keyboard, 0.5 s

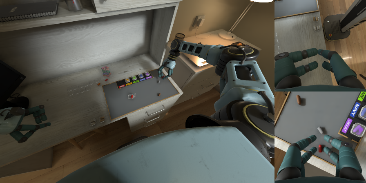R 195 522 475, -25 92 -30, -76 0 65, 18, tips 19 -17 131, 19 17 131, -19 17 131, -19 -17 131. L -383 398 93, 41 91 9, 20 0 -98, 0, tips 1 0 132, 19 -13 105, -19 -13 106, -19 12 105. Base. Head -22 57. Camera 562, 0 84 54, 100 0 0

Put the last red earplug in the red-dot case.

R> f6 x15 thumb 0 7 0 index 0 -8 0 middle 0 -7 0 ring 0 7 0
